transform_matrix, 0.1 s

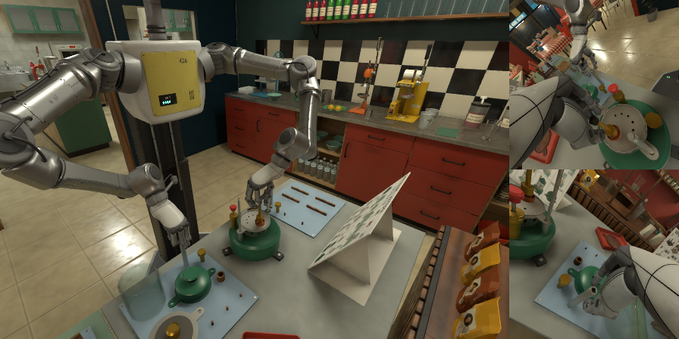R 423 -242 121, 1 0 -100, 100 0 1, 15, tips 15 28 134, 17 73 135, 7 47 80, -11 43 71. L 547 4 205, 0 1 -100, 35 93 1, 26, tips 15 -30 134, 26 -72 135, 7 -72 135, -11 -43 72. Base. Camera 980 -506 700, -59 65 -48, 74 67 0
right matrix: 0.002 1.000 0.008 0.423 1.000 -0.002 0.000 -0.242 0.000 0.008 -1.000 0.121; gripper: 0.015; thumb: 0.015 0.028 0.134; index: 0.017 0.073 0.135; middle: 0.007 0.047 0.080; ring: -0.011 0.043 0.071
left matrix: -0.935 0.354 0.002 0.547 0.354 0.935 0.015 0.004 0.003 0.015 -1.000 0.205; gripper: 0.026; thumb: 0.015 -0.030 0.134; index: 0.026 -0.072 0.135; middle: 0.007 -0.072 0.135; ring: -0.011 -0.043 0.072
base: 0.000 0.000 0.000

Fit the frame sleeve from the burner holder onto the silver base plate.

right matrix: 0.002 1.000 0.008 0.423 1.000 -0.002 0.001 -0.242 0.001 0.008 -1.000 0.121; thumb: 0.015 0.029 0.134; index: 0.017 0.073 0.136; middle: 0.006 0.047 0.080
left matrix: -0.996 -0.091 -0.001 0.546 -0.091 0.996 -0.002 0.003 0.001 -0.002 -1.000 0.207; index: 0.025 -0.072 0.136; middle: 0.007 -0.072 0.136; ring: -0.011 -0.043 0.071
